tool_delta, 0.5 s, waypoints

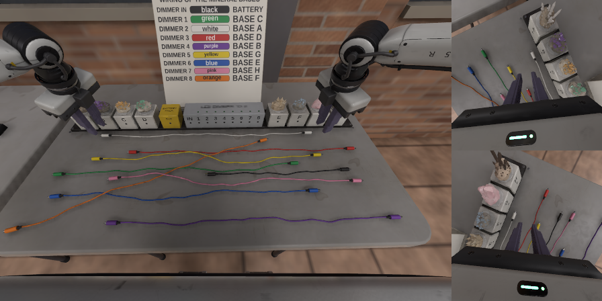R 312 393 403, 20 97 16, 29 10 -95, 26. L -407 392 394, -21 96 17, 29 -10 95, 26. Base. Head 0 53. Camera 510, 0 79 61, 100 0 0

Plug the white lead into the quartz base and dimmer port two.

R485441537501502533500 L531537546500501466500 B500500500 E501500
